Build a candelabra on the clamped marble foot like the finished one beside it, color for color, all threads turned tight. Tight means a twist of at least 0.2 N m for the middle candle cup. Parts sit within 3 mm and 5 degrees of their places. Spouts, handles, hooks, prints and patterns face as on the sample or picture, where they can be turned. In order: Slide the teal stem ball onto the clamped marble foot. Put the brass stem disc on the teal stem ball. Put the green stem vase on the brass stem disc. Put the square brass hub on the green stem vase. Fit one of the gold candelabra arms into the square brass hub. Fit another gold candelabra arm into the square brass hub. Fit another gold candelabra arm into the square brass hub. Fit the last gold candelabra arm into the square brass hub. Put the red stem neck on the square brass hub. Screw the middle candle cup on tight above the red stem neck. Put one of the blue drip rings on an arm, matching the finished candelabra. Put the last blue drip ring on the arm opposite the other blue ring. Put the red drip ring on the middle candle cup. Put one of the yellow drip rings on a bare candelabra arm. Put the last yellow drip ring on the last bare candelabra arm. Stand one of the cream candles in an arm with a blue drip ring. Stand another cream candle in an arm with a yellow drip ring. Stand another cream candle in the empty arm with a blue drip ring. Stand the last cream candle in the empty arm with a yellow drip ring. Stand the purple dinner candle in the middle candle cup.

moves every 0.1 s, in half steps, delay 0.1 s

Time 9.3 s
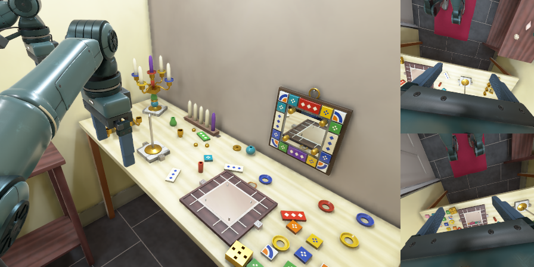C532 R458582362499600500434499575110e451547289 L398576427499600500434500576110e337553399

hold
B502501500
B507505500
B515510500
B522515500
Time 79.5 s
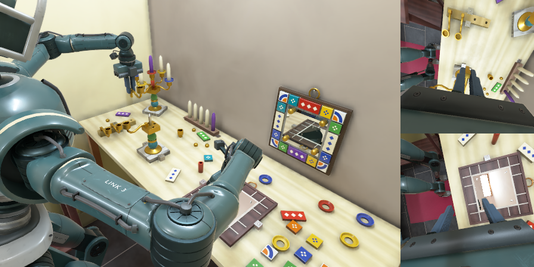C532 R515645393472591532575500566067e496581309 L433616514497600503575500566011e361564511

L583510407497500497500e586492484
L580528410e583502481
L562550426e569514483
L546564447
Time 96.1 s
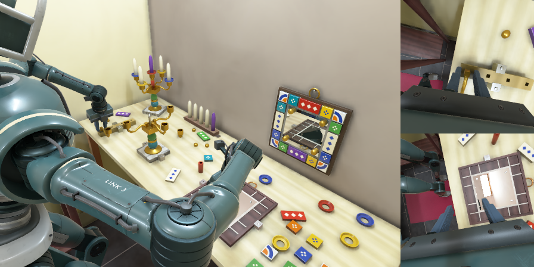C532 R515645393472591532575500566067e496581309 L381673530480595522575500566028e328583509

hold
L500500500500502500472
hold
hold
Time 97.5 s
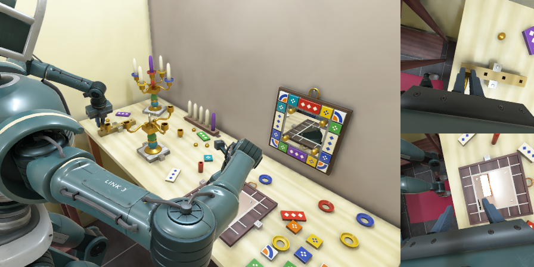C532 R515645393472591532575500566067e496581309 L382663530479595522574500567011e325581507

L528424483499456499500
L536430477499434501500e540478514
L542438472499414501500e557476518
L548446469499404499500e557480515
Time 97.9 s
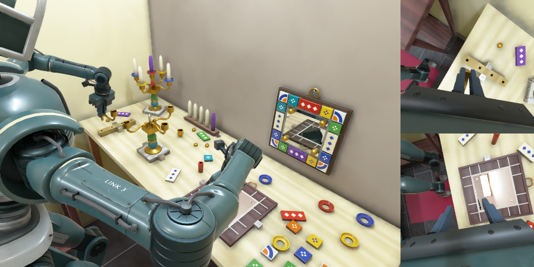C532 R515645393472591532575500566067e496581309 L389648525471595510536501593011e333576510

L552450468500400497500e548482510
L554454467500402497500
L558456466500400497500
L561462466501400499500
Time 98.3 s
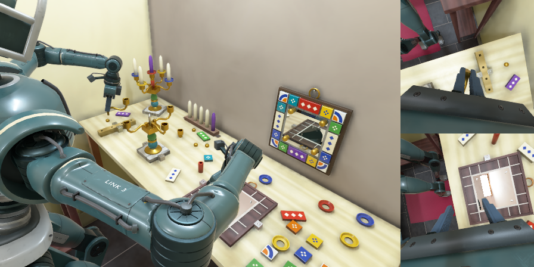C532 R515645393472591532575500566067e496581309 L401638518473596489462500592011e342573512

L561466466501402499500e530486503
L565468464501400499500
L567470466501400499500
L571472468501400499500
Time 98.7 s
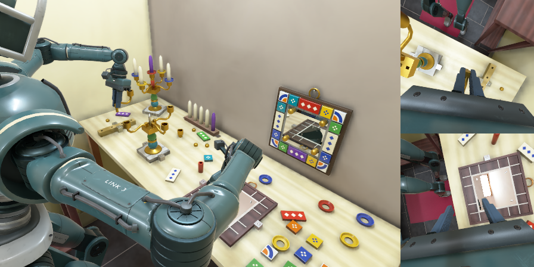C532 R515645393472591532575500566067e496581309 L415631511487596475409499542011e348571512

L571474468501400499500e513486499
L571478468501400499500e511480498
L571482470503402500500
L573484470503410500500
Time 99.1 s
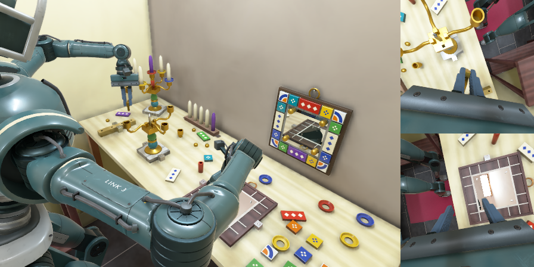C532 R515645393472591532575500566067e496581309 L430627504507596474405499470011e352568512

L575490469503422500500
L571500468500448500500
L562512470500474500500
L542524480500490500500
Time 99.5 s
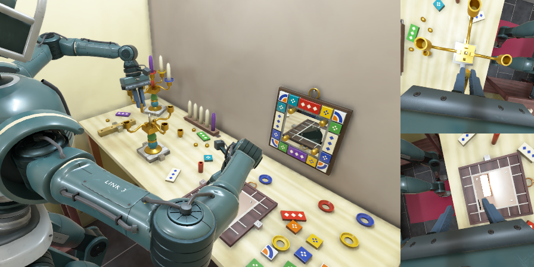C532 R515645393472591532575500566067e496581309 L446627497516597480424499435011e362566512

L520528490
L506522497e510500499
L500512500
hold
